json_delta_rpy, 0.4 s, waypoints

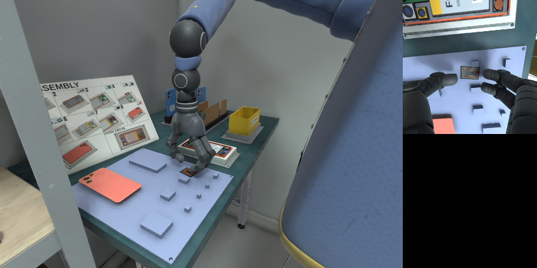R 492 44 29, -1 0 -100, -100 -8 1, 46, tips 0 -35 159, 15 34 160, -15 33 160. Camera 96 413 366, 63 -67 -39, -73 -68 1

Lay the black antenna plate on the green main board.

{"arm": {"position": {"x": -0.5, "y": 0.6, "z": -28.6}, "rotation": {"roll": -0.7, "pitch": 0.2, "yaw": 0.0}, "thumb": {"thumb_x": 0.0, "thumb_y": -0.2, "thumb_z": 0.0}, "index": {"index_x": 0.0, "index_y": -0.2, "index_z": -0.7}, "middle": {"middle_x": 0.0, "middle_y": -0.2, "middle_z": -0.2}}}
